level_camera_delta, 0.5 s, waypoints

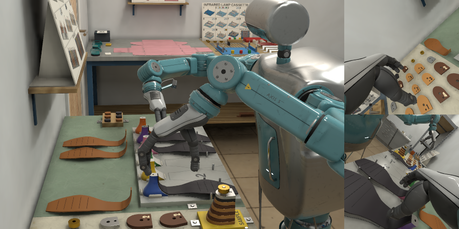R -28 538 1407, 9 98 -16, 11 -17 -98, 78, tips 15 0 125, 23 93 126, 7 94 126. L 4 395 833, 0 100 0, 99 0 13, 80, tips 15 1 124, 24 -94 125, 6 -94 125. Base. Camera 602, 1 32 95, 100 -2 0

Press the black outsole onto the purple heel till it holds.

R486528492496501508501t500499500i500500500m500500500 L500500500500500500501t500500500i500500500m500500500 B500500500
